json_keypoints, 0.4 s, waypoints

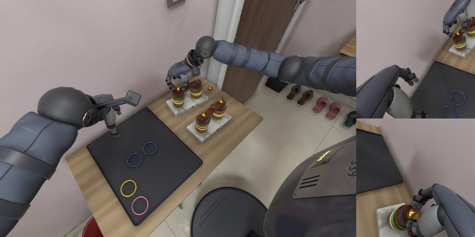R 622 -111 133, 0 -1 -100, 80 60 -1, 29, tips 14 24 124, 24 69 125, 6 68 125, -10 41 60, -22 40 54. L 540 199 253, 0 0 -100, -90 43 0, 64, tips 15 -7 124, 24 -86 126, 6 -86 126, -10 -40 66, -21 -38 59. Base. Camera 209 222 645, 45 -35 -82, -65 -76 -3
{"right": {"points": [622.0, -109.2, 253.2, 602.7, -125.5, 133.4, 641.9, -96.0, 133.1], "thumb": [14.2, 24.3, 124.3], "index": [24.3, 68.6, 125.3], "middle": [5.7, 68.4, 124.7], "ring": [-10.0, 41.1, 59.6], "little": [-22.0, 40.2, 54.2]}, "left": {"points": [539.5, 199.2, 372.5, 501.5, 217.0, 252.5, 577.7, 181.0, 252.6], "thumb": [14.8, -7.0, 124.5], "index": [23.5, -86.3, 125.6], "middle": [6.3, -86.2, 125.7], "ring": [-9.8, -40.2, 65.7], "little": [-21.2, -38.5, 59.1]}, "base": [0.0, 0.0, 0.000]}

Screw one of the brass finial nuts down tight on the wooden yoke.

{"right": {"points": [622.5, -110.3, 252.8, 618.9, -135.5, 133.0, 626.1, -87.1, 132.6], "thumb": [14.8, 25.2, 124.4], "index": [23.3, 68.6, 125.3], "middle": [6.7, 68.5, 125.7], "ring": [-9.9, 40.9, 63.9], "little": [-21.5, 39.5, 58.1]}, "left": {"points": [539.5, 199.4, 372.2, 501.4, 217.1, 252.2, 577.5, 181.2, 252.3], "thumb": [14.4, -7.3, 124.5], "index": [23.5, -86.5, 125.6], "middle": [6.3, -86.4, 125.8], "ring": [-10.2, -40.2, 65.3], "little": [-20.4, -38.6, 58.3]}, "base": [-0.1, 0.0, 0.000]}
